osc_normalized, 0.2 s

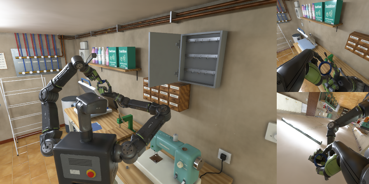R 380 30 667, 18 39 90, -48 84 -26, 28, tips 15 16 124, 15 74 125, 7 44 65, -10 41 58, -21 41 53. L 381 37 679, 25 -53 -81, -93 -38 -5, 32, tips 15 -15 124, 15 -78 125, 6 -45 63, -10 -43 56, -22 -42 51. Camera -643 -357 898, 95 12 -27, 12 -99 -1

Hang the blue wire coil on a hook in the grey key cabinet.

[0.000, 0.000, 0.000, 0.000, 0.000, 0.000, 0.71, 0.000, 0.000, 0.000, 0.000, 0.000, 0.000, 0.000, 0.000, -0.009, 0.000, 0.000, 0.000, -0.003, 0.007, -0.006, 0.000, 0.000, 0.000, 0.000, 0.000, 0.000, 0.07, 0.000, 0.067, 0.000, 0.000, -0.074, 0.000, 0.000, 0.005, 0.027, 0.001, 0.010, 0.024, -0.005, 0.001, 0.021]
